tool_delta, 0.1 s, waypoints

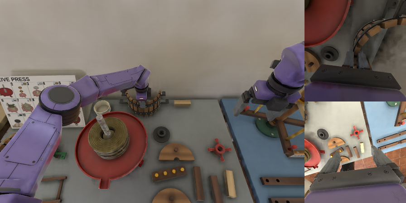R 328 398 262, 0 100 0, 98 0 -17, 94. L -52 641 483, 0 100 0, 1 0 100, 15. Base. Head 0 52. Camera 760, 0 79 62, 100 0 0

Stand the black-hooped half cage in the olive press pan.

R500500500500500501500 L498491462499500509485 B500500501 E500499
